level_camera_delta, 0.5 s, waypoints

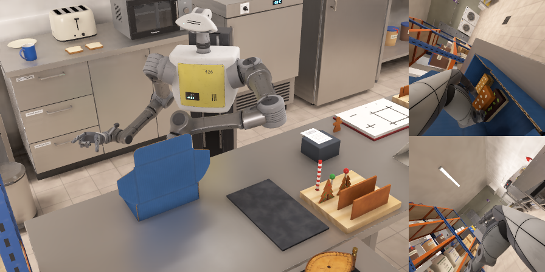R -639 1134 1906, -8 -3 -100, -94 -34 8, 74, tips 9 -10 133, 17 112 134, 7 48 80, -11 44 71. L -182 988 1372, 19 90 -40, 88 2 47, 17, tips 15 -28 134, 17 -74 135, 7 -48 68, -12 -47 60. Base. Camera 1897, -2 50 86, 100 4 0

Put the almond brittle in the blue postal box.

R500500500500500500501t500500500i500500500m500500500r501500500 L500521499499500501502t500501500i500499500m500500500r500500500 B500500500
